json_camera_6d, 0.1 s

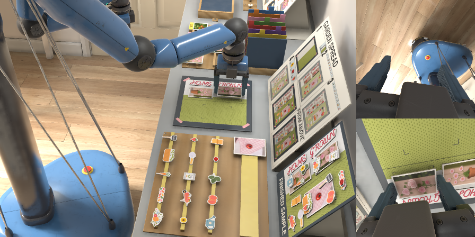R 171 -97 1488, 0 74 67, -99 -8 9, 79. L -205 -296 1695, 0 74 67, 23 65 -72, 94. Base. Camera 953, 0 -74 -67
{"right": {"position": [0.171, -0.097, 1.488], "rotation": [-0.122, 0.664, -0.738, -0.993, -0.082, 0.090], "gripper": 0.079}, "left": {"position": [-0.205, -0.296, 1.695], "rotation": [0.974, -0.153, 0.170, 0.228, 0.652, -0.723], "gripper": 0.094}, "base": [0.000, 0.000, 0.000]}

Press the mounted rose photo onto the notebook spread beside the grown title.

{"right": {"position": [0.171, -0.094, 1.491], "rotation": [-0.122, 0.664, -0.737, -0.993, -0.081, 0.091], "gripper": 0.071}, "left": {"position": [-0.205, -0.296, 1.695], "rotation": [0.974, -0.153, 0.170, 0.228, 0.652, -0.723], "gripper": 0.094}, "base": [0.000, 0.000, 0.000]}
